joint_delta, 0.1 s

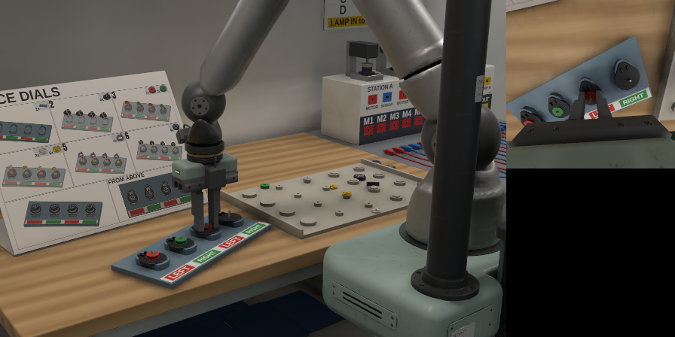R joints -18 30 17 121 -17 31 48, 404 231 38, 0 0 -100, -2 -100 0, 20. Torso joints 509. Base. Camera -608 863 507, 77 -56 -29, -59 -81 0

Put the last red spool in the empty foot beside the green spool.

R500500500500500500500515 B500500500
